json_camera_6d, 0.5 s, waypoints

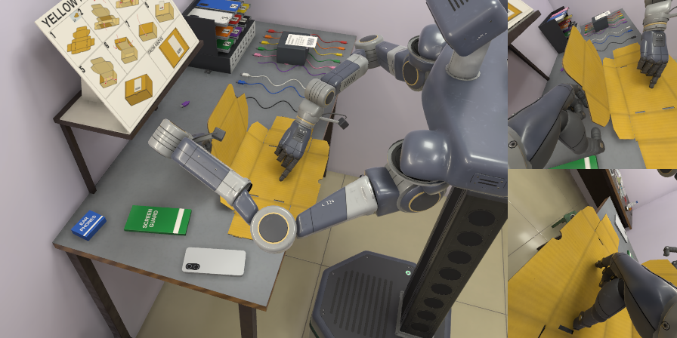R 102 -15 1382, -31 56 77, -31 70 -64, 74, tips 15 -13 122, 15 108 123, 6 43 74, -10 40 67, -21 39 60. L -117 -9 1202, 26 68 69, 0 71 -70, 26, tips 16 -18 106, 16 -75 107, 6 -43 74, -10 -40 66, -22 -39 59. Base. Camera 1005, -2 -69 -73
{"right": {"position": [0.102, -0.015, 1.382], "rotation": [0.896, 0.441, 0.045, -0.312, 0.701, -0.641], "gripper": 0.074, "thumb": [0.015, -0.013, 0.122], "index": [0.015, 0.108, 0.123], "middle": [0.006, 0.043, 0.074], "ring": [-0.010, 0.040, 0.067], "little": [-0.021, 0.039, 0.060]}, "left": {"position": [-0.117, -0.009, 1.202], "rotation": [0.966, -0.184, -0.180, 0.005, 0.713, -0.701], "gripper": 0.026, "thumb": [0.016, -0.018, 0.106], "index": [0.016, -0.075, 0.107], "middle": [0.006, -0.043, 0.074], "ring": [-0.010, -0.040, 0.066], "little": [-0.022, -0.039, 0.059]}, "base": [0.000, 0.000, 0.000]}

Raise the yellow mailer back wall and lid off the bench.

{"right": {"position": [0.099, -0.008, 1.393], "rotation": [0.897, 0.440, 0.034, -0.315, 0.692, -0.649], "gripper": 0.059, "thumb": [0.019, -0.003, 0.124], "index": [0.016, 0.111, 0.121], "middle": [0.006, 0.043, 0.074], "ring": [-0.010, 0.040, 0.067], "little": [-0.021, 0.038, 0.060]}, "left": {"position": [-0.108, -0.010, 1.210], "rotation": [0.906, 0.139, -0.400, -0.388, 0.652, -0.652], "gripper": 0.025, "thumb": [0.016, -0.018, 0.107], "index": [0.016, -0.074, 0.108], "middle": [0.006, -0.043, 0.074], "ring": [-0.010, -0.040, 0.066], "little": [-0.022, -0.039, 0.059]}, "base": [0.000, 0.000, 0.000]}
